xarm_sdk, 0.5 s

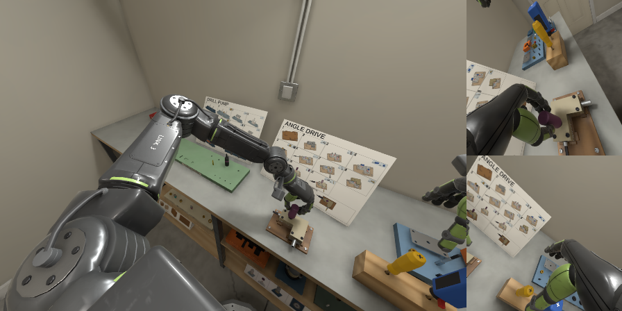R 457 -193 314, 0 0 -100, 100 0 0, 96, tips 15 -12 123, 21 106 124, 4 106 125, -13 107 122, -28 104 102. L 465 45 110, 0 0 -100, -35 94 0, 22, tips 15 -25 124, 24 -62 125, 7 -61 125, -10 -41 65, -21 -39 59. Base. Head 36 40. Camera 93 48 610, 62 45 -64, 58 -81 0
right.set_servo_cartesian([457.0, -192.7, 313.8, -179.8, 0.0, 90.0])
right.set_gripper_position(850)
right.move_thumb(15.0, -12.0, 123.1)
right.move_index(21.1, 105.7, 124.2)
right.move_middle(4.0, 106.3, 125.3)
right.move_ring(-12.5, 106.7, 121.6)
right.move_little(-28.1, 104.4, 102.2)
left.set_servo_cartesian([465.4, 44.5, 110.1, -179.9, 0.1, -159.5])
left.set_gripper_position(191)
left.move_thumb(15.0, -25.1, 124.3)
left.move_index(23.6, -61.9, 125.4)
left.move_middle(6.6, -61.4, 125.5)
left.move_ring(-9.9, -40.7, 65.2)
left.move_little(-21.5, -39.4, 59.2)
base.move(0.0, 0.0, 0.0)
head.move(35.5, 39.9)

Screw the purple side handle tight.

right.set_servo_cartesian([456.7, -192.4, 314.0, -179.8, -0.1, 90.0])
right.move_thumb(14.9, -12.0, 123.1)
left.set_servo_cartesian([465.1, 46.0, 109.6, -180.2, 0.0, -182.4])
left.set_gripper_position(51)
left.move_thumb(15.6, -36.0, 122.1)
left.move_index(23.4, -56.0, 124.0)
left.move_middle(5.6, -57.1, 123.1)
left.move_ring(-9.9, -40.6, 59.1)
left.move_little(-20.9, -39.4, 54.5)
base.move(-0.1, -0.1, 0.0)
head.move(35.7, 39.9)
